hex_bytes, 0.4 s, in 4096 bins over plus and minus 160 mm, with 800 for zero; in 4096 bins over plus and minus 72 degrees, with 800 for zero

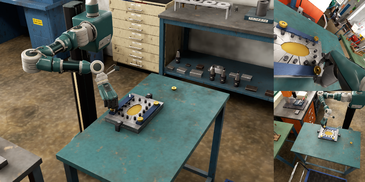R -149 933 1316, 0 100 0, 55 0 -83, 20, tips 14 23 124, 16 71 125, 6 44 74, -10 40 66, -21 39 60. Base. Camera 993, -1 53 85, 100 3 0

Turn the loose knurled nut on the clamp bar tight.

80E7F58047FF8038DEE547FF86A8097F97B7803800800800800800800800800800800800800
